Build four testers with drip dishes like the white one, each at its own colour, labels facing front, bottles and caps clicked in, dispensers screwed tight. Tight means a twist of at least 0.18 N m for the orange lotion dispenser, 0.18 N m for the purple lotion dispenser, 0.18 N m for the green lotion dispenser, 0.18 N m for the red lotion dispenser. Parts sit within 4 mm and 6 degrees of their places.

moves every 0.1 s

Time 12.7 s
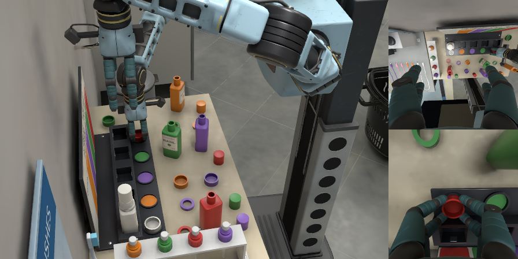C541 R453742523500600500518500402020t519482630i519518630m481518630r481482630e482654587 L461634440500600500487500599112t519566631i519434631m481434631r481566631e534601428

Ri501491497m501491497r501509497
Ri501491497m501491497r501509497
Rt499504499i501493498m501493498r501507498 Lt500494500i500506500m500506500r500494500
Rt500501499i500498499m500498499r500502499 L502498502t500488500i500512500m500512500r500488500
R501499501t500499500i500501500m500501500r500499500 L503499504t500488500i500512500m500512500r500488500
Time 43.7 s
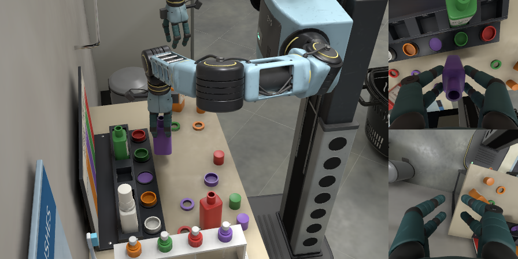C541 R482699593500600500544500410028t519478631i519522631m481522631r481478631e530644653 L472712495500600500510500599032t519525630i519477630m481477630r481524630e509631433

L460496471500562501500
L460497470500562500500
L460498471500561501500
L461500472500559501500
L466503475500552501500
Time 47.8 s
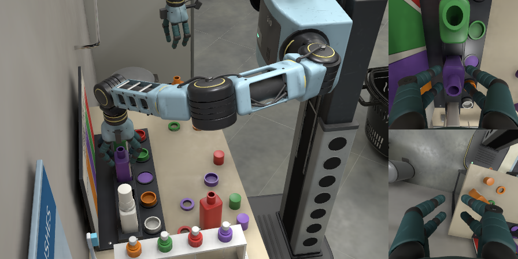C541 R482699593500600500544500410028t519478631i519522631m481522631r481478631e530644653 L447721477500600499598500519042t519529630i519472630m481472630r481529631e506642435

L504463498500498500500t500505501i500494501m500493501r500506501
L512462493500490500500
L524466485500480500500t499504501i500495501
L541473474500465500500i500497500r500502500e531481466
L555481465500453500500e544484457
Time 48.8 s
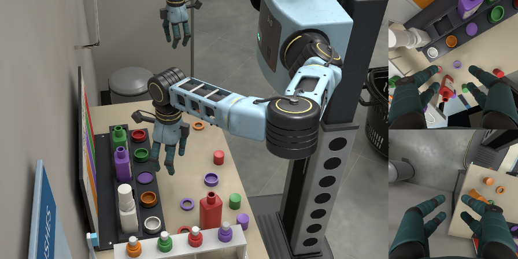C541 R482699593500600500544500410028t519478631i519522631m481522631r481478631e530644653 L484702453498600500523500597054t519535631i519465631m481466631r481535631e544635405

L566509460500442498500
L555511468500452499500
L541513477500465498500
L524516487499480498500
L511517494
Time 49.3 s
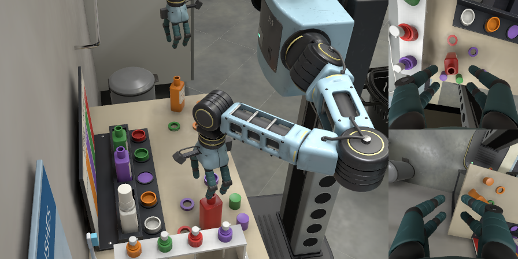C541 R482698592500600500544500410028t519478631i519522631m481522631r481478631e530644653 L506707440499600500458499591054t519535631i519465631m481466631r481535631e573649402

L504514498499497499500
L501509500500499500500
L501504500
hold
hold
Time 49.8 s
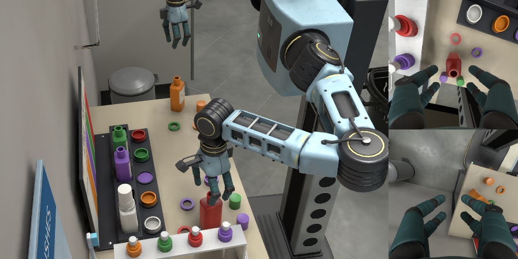C541 R482699592500600500544500410028t519478631i519522631m481522631r481478631e530644653 L507711439500600500455500589054t519535631i519465631m481466631r481535631e573650402

L501500500
hold
L501501500
L501506501
L502513501
L502526501
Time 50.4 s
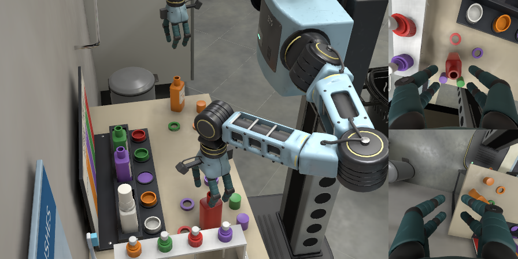C541 R482699592500600500544500410028t519478631i519522631m481522631r481478631e530644653 L507714439500600500455500589054t519535631i519465631m481466631r481535631e573650402

L502535500m500501500r500499500
L501533500t500494499i500509499m500509499r500491499
L501523500t500495500i500505500m500505500r500495500
L501512501t500488500i500512500m500511500r500489500
L501505501t500497500i500505500m500506499r500494499
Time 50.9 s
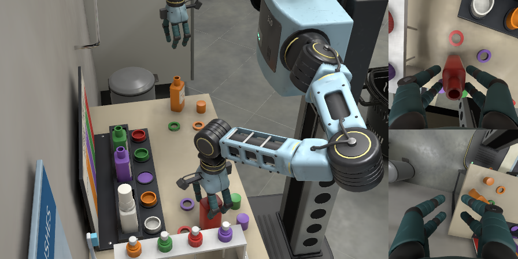C541 R482699592500600500544500410028t519478631i519522631m481522631r481478631e530644653 L507726439500600500455500589041t519529631i519471631m481472631r481528631e570649401

Lt500490498i500516497m500517496r500483496
Lt500485495i500524492m500525491r500475491
L501500500t500482494i500527489m500528489r500472489
hold
Lt500484495i500525490
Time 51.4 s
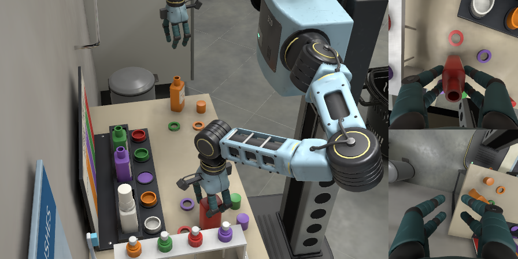C541 R482699592500600500544500410028t519478631i519522631m481522631r481478631e530644653 L507727440500600500455500589031t519524630i519477630m481477631r481524631e570649401

L501498500
L501493500
L501486501500501500500
L500480504500502500500
L498476511500505500500
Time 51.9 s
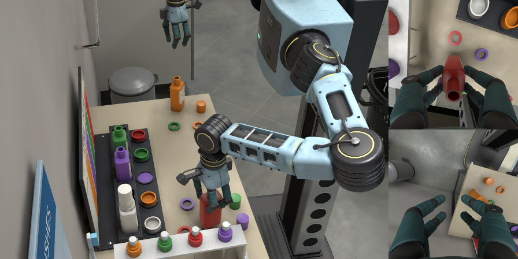C541 R482699592500600500544500410028t519478631i519522631m481522631r481478631e530644653 L507722440500600500457500590031t519524630i519477630m481477631r481524631e571649401

L493474527500513500500
L486475544500521500500
L479476559500529500500
L473477567500534500500
L468478569500537500500
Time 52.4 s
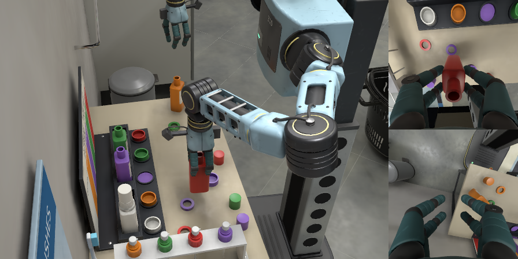C541 R482699592500600500544500410028t519478631i519522631m481522631r481478631e530644653 L498711463500600499495501600031t519524630i519477630m481477631r481524631e549641403

L465478569501538500500
L461480566501538500500
L458481563501537500500
L454484560501537501500
L451485557501538501500e452494554
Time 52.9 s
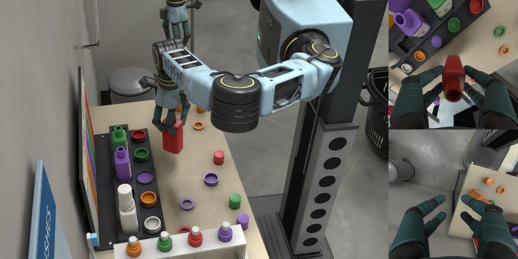C541 R482699593500600500544500410028t519478631i519522631m481522631r481478631e530644653 L479703492501600499551501586031t519524630i519477630m481477631r481524631e516634423

L447489553501538501500e459499555
L443493550501538501500e464502559
L439498546502538501500
L437503542501537501500
L440511536501534501500
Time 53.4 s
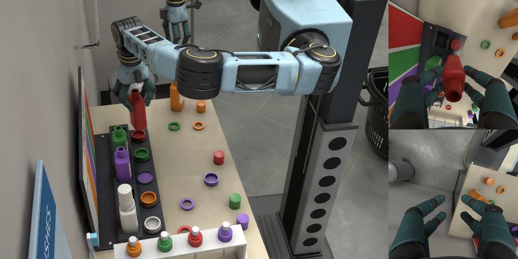C541 R482699593500600500544500410028t519478631i519522631m481522631r481478631e530644653 L455701512501600499588499547031t519524630i519477630m481477631r481524631e500636451

L446518529501529502500
L462524519501521502500
L477528510501512502500
L490528502500506502500
L496525499500502502500
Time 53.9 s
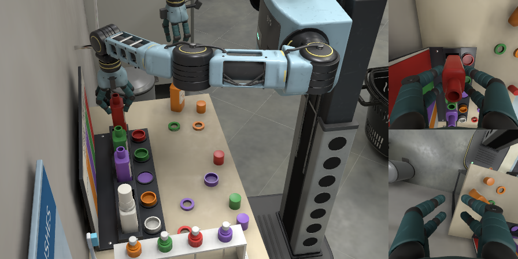C541 R482699593500600500544500410028t519478631i519522631m481522631r481478631e530644653 L439713521501600500598499518032t519524630i519477630m481477631r481524631e497646472

L499517498
hold
hold
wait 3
L502499499
L502500498
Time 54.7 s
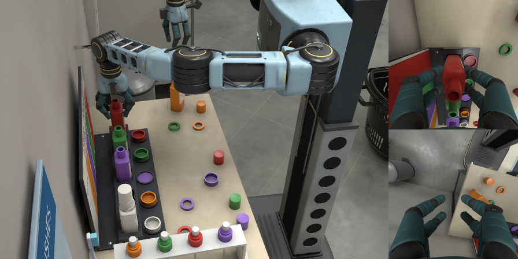C541 R482699593500600500544500410028t519478631i519522631m481522631r481478631e530644653 L439717521500600500598500519032t519524630i519476631m481477631r481524631e497648472

L501501498
L501502498500500501500
L501503498
L501504499
L502505499
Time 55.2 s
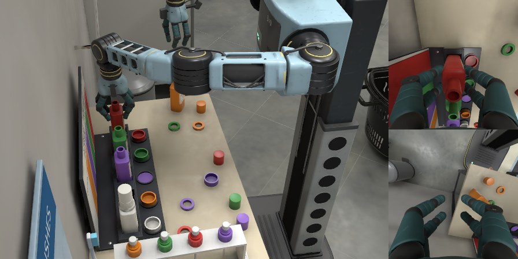C541 R482699593500600500544500410028t519478631i519522631m481522631r481478631e530644653 L438718521499600500598501519032t519524630i519476631m481477631r481524631e497649472

L502505499
L502504499
L501504499
L501504499
L502504499
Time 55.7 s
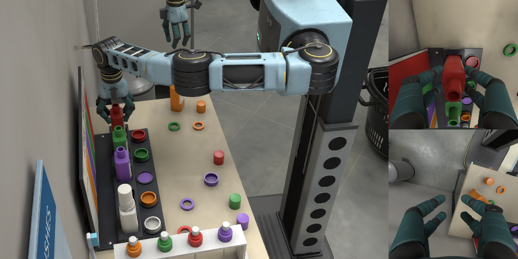C541 R482699593500600500544500410028t519478631i519522631m481522631r481478631e530644653 L438721521499600500598501519032t519524630i519476631m481477631r481524631e497650472

L502504499
L502504499
L501504499
L501504499
L501504499
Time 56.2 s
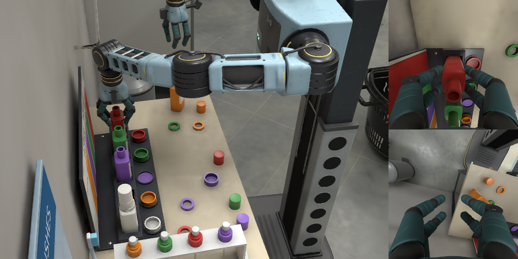C541 R482699593500600500544500410028t519478631i519522631m481522631r481478631e530644653 L438723521499600500598501519032t519524630i519476631m481477631r481524631e497652473

L502503499
hold
hold
Lt499485496i501526489m501527489r501473489
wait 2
Lt500492498i500513496m500514496r500485496
Lt501500500i500499500m500499500r500499500
L501499499t500502500i500498500m500498500r500502500
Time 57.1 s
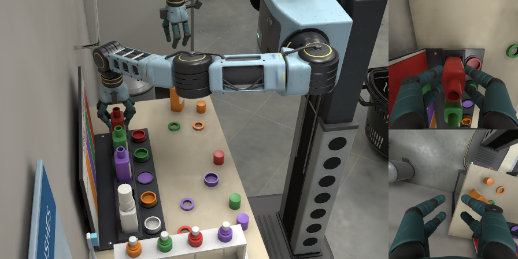C541 R482699593500600500544500410028t519478631i519522631m481522631r481478631e530644653 L439724521499600500598501519034t519525630i519475631m481475631r481525631e497652473

L501497499t500504500i500496500m500496500r500504500
L501491499t500504500i500496500r500504500
L501483499i500497500m500497500
L502473499i500497500m500497500r500502500
L504465500m500497500r500502500
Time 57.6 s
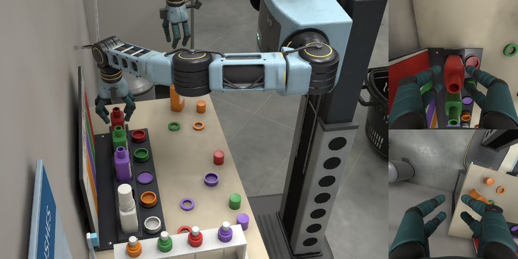C541 R482699593500600500544500410028t519478631i519522631m481522631r481478631e530644653 L438720521499600500598501519043t519530630i519471631m481472631r481529631e497649472

L511464503500498500500t500501501
L519469507500496499500t500497501i500503500m500503500r500497500
L532482512500494499500t500496500i500508499m500508499r500492499
L543496517500493499500i500503500m500504500r500497500
L551512520500491500500t500493498i500510498m500510498r500490498
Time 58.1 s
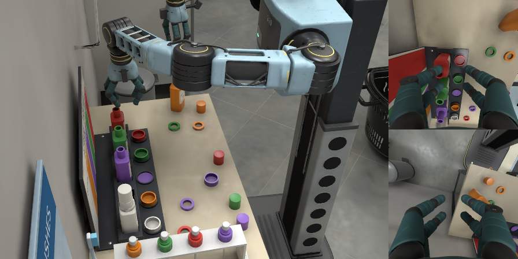C541 R482699593500600500544500410028t519478631i519522631m481522631r481478631e530644653 L446708524499600500597501524037t519527631i519474630m481474631r481526631e497642466

L554525521500491500500t500500501i500499501m500499501r500501501
L555535522501490499500t500501501e500507499
L555542522501490499500m500496501r500504501
L550545521501491499500
L544546518501493499500
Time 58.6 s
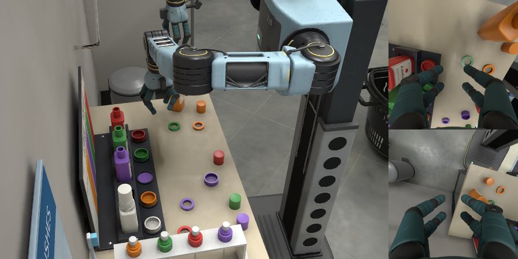C541 R482699593500600500544500410028t519478631i519522631m481522631r481478631e530644653 L470722534499600499593501538036t519526631i519474631m481474631r481526631e497645466

L531543512501495499500
L518538506
L508527502500499500500
L504516500
L502507500
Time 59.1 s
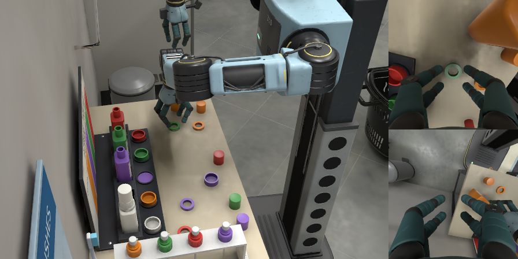C541 R482699593500600500544500410028t519478631i519522631m481522631r481478631e530644653 L481739539500600500590500543036t519526631i519474631m481474631r481526631e497653470

L501502499
hold
hold
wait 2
L500499498
hold
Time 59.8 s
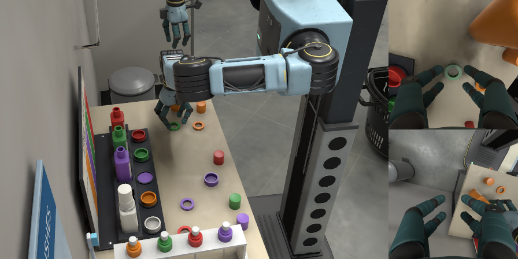C541 R482699593500600500544500410028t519478631i519522631m481522631r481478631e530644653 L480740538500600500590500543036t519526631i519474631m481474631r481526631e497654470

hold
hold
L501505500
L501511500t500499500i500502500m500502500r500499500
L501514500t500495499i500507499m500507499r500493499
L501514500t500495500i500505500m500505500r500495500
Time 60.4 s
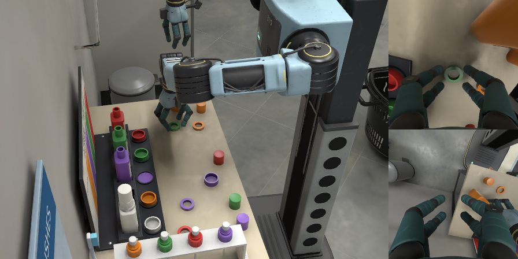C541 R482699593500600500544500410028t519478631i519522631m481522631r481478631e530644653 L480743538500600499590500543033t519525631i519476631m481476631r481525631e497655471

L501509500t500495500i500505500m500505500r500495500
L501505499t500496500i500505500m500505500r500496500
Lt500495500i500505500m500505500r500495500
Li500505500
Lt500498499i500503499m500503499r500497499
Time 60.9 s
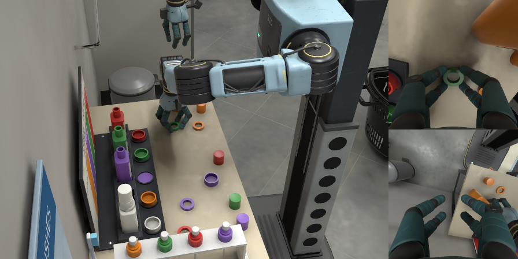C541 R482699593500600500544500410028t519478631i519522631m481522631r481478631e530644653 L480745539500600500590500543021t519519631i519482631m481482631r481519631e497657472

Lt500495498i500509497m500509497r500491497
Lt500492496i500515494m500515494r500486494
L502501499t500491497i500515494m500515494r500485494
L502493499r500486495
L501484498m500513495
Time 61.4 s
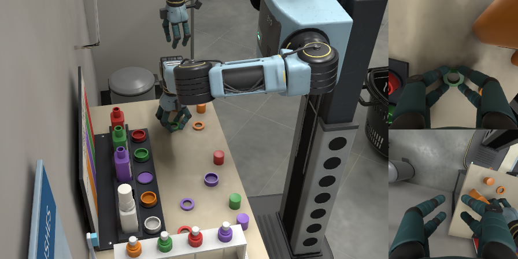C541 R482699593500600500544500410028t519478631i519522631m481522631r481478631e530644653 L480745538500600500590500543015t519516630i519484630m481485630r481516630e497656472

L495473493t499493498
L489467487
L481463478
L474461470
L469460464
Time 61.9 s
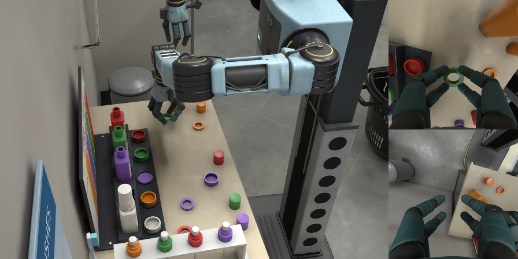C541 R482699593500600500544500410028t519478631i519522631m481522631r481478631e530644653 L474730532500600500590500543016t519516630i519485630m481485630r481516630e497648463

L467461462
L466463462
L466464462
L466467462
L467472462
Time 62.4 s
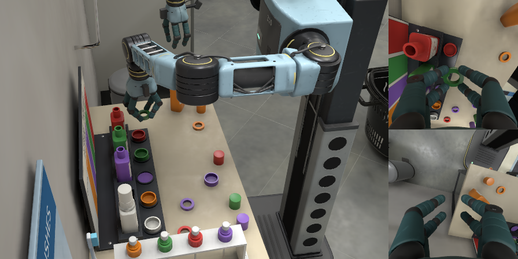C541 R482699593500600500544500410028t519478631i519522631m481522631r481478631e530644653 L459715516500600500590500543016t519516630i519485630m481485630r481516630e499641452

L467478463
L469484465
L474492471
L482500478
L490507488
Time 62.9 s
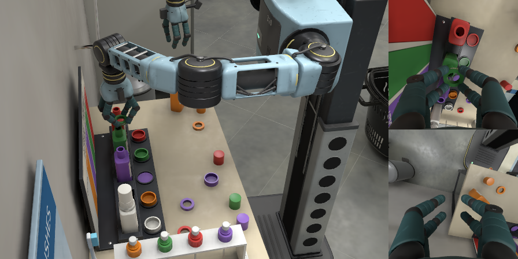C541 R482699593500600500544500410028t519478631i519522631m481522631r481478631e530644653 L444707500500600500590500543016t519516630i519485630m481485630r481516630e500640449

L497511494
L500510498
L501506499
hold
hold
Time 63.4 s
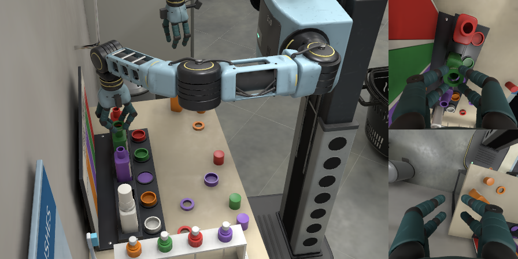C541 R482699593500600500544500410028t519478631i519522631m481522631r481478631e530644653 L443711499500600500590500543016t519516630i519485630m481485630r481516630e500642449

hold
L501500499
L501501499
L501503499
L501504499
L501505499
L501505499
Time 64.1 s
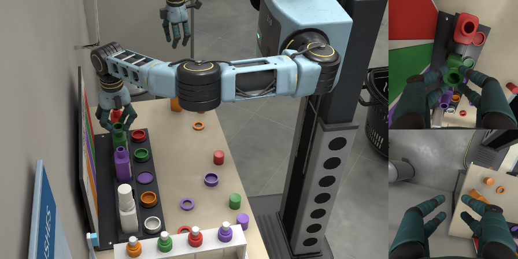C541 R482699593500600500544500410028t519478631i519522631m481522631r481478631e530644653 L443712499500600500590500543016t519516630i519485630m481485630r481516630e500643450

L501506500
L501506500
L501505500
L502505499
L502505499
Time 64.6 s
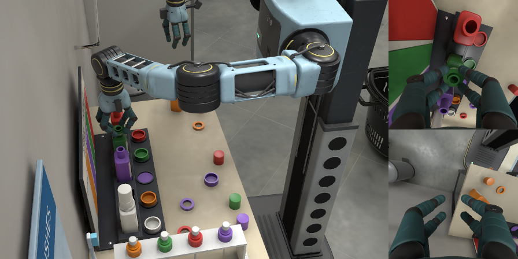C541 R482699593500600500544500410028t519478631i519522631m481522631r481478631e530644653 L443715499500600500590500543016t519516630i519485630m481485630r481516630e499644450

L502505499
L501505499
L501506499
L501505499
L501503499
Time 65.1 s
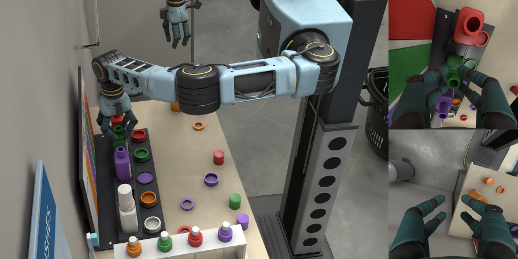C541 R482699593500600500544500410028t519478631i519522631m481522631r481478631e530644653 L443718499500600500590500543016t519516630i519485630m481485630r481516630e499645450

hold
hold
Lt500494498i500510497m500509497r500490496
L501499499t500498499i500503499m500503499r500496499
L501498499t500501500i500499500m500499500r500501500
L501497500t500503500i500497500m500497500r500503500
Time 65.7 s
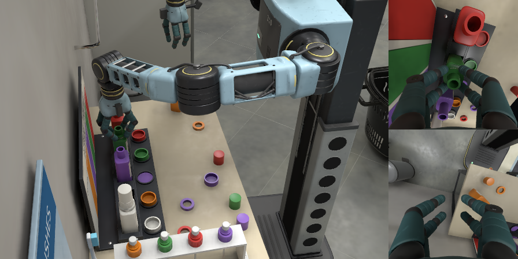C541 R482699593500600500544500410028t519478631i519522631m481522631r481478631e530644653 L443718499500600500590500543018t519517630i519483630m481483630r481517630e499646450

L502493500t500504500i500496500m500496500r500504500
L502487499
L502480499t500502500
L503476497t500502500i500497500m500497500r500502500
L510477492t500502501r500502501
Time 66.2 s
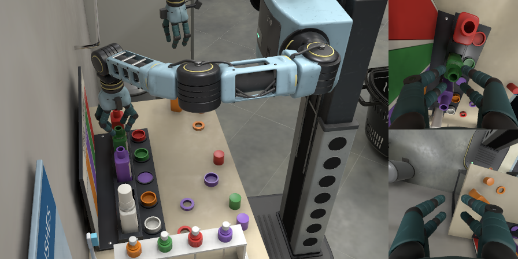C541 R482699593500600500544500410028t519478631i519522631m481522631r481478631e530644653 L443712499500600500590500543026t519521630i519479630m481479630r481521630e500642449

L518483485t500505501i500495501m500495501r500505501e509486479
L531492474m500495501
L541501464i500496500
L549511458i500498500
L552518455m500499500
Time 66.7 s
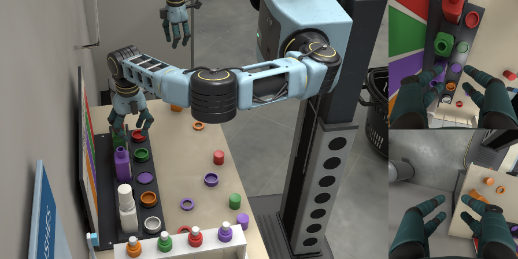C541 R482699593500600500544500410028t519478631i519522631m481522631r481478631e530644653 L456709487499600500590501543036t519526631i519474631m481474631r481526631e508638432

L553525455
L553530455
L553534456
L553536456
L549537460
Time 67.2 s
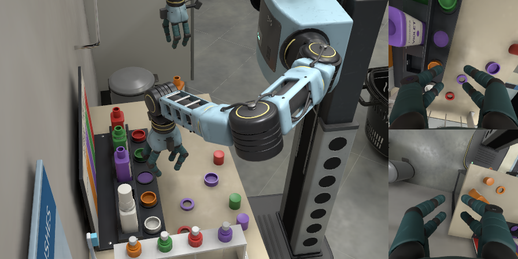C541 R482699593500600500544500410028t519478631i519522631m481522631r481478631e530644653 L479723467499600500590501543036t519526631i519474631m481474631r481526631e528643412

L543536466
L530535476500500499500e523509489
L517532486
L507524494
L503516499
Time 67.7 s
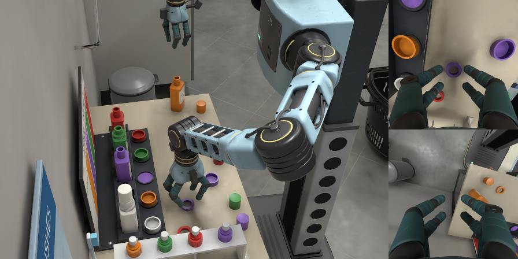C541 R482699592500600500544500410028t519478631i519522631m481522631r481478631e530644653 L492737457500600500590500543036t519526631i519474631m481474631r481526631e538648407

hold
hold
hold
hold
hold
hold
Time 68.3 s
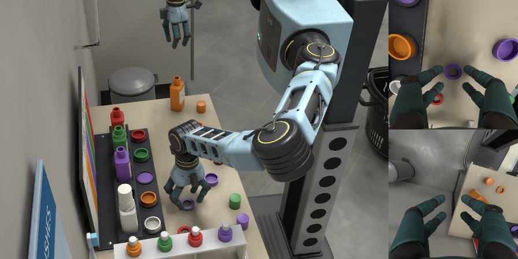C541 R482699593500600500544500410028t519478631i519522631m481522631r481478631e530644653 L492740456500600500590500543036t519526631i519474631m481474631r481526631e538648407

hold
L501500500
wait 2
L500506501
L500511502t499499500i500501500m500501500r500499500
L500514501t499496499i500506498m500507498r500493498
L501514501t500496500i500505500m500505500r500495500
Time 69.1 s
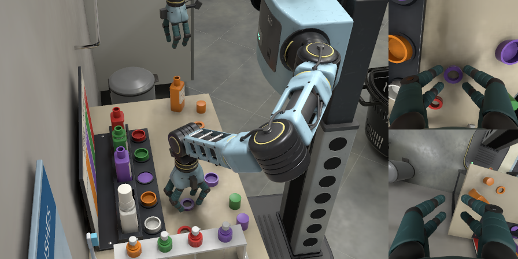C541 R482699593500600500544500410028t519478631i519522631m481522631r481478631e530644653 L492743457500600500590500543034t518525631i519475631m481475631r481525631e536650408

L501510500t500491500i500509500m500505500r500495500
L501505500t500496501i500503501m500503501r500497501
Lt500496500i500504500m500504500r500496500
Lt500496500i500503500m500505500r500495500
Lm500505500
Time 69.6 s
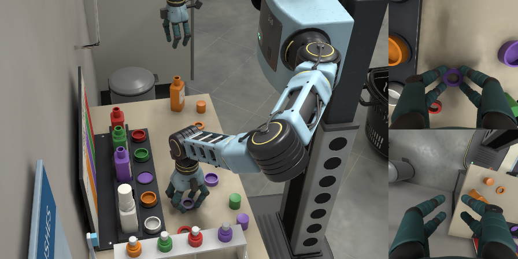C541 R482699593500600500544500410028t519478631i519522631m481522631r481478631e530644653 L492745457500600500590500543020t518518631i519482631m481480631r481519631e535650408

Lt500498499i500503499m500504499r500496499
Lt500495498i500509497m500510497r500490497
L501502499t500491496i500515494m500516494r500484494
L501495500
L499485500m500513495
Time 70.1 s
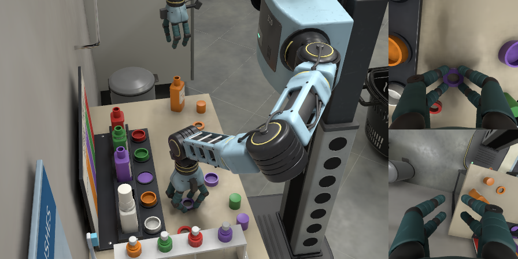C541 R482699593500600500544500410028t519478631i519522631m481522631r481478631e530644653 L492745457500600500590500543014t519515630i519485630m481483630r481517630e535650408

L492472503
L484462508
L472455514
L461452518e474482514
L453451522e467479520
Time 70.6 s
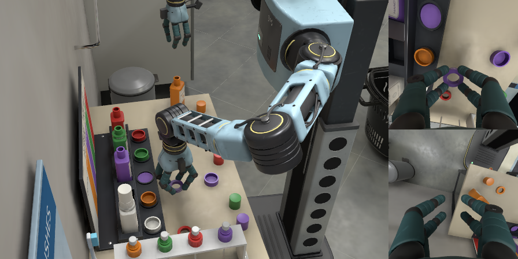C541 R482699593500600500544500410028t519478631i519522631m481522631r481478631e530644653 L482728461500600500590500543014t519515630i519485630m481483630r481517630e531645410

L450452523
L450456524
L451461523
L452471523
L454481522
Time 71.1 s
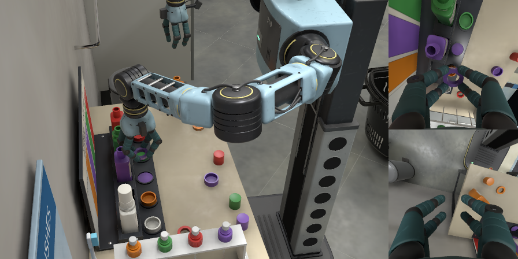C541 R482699593500600500544500410028t519478631i519522631m481522631r481478631e530644653 L459709472501600500590499543014t519515630i519485630m481483630r481517630e516638423

L462492518
L472501512
L485508506
L495512502
L500511499
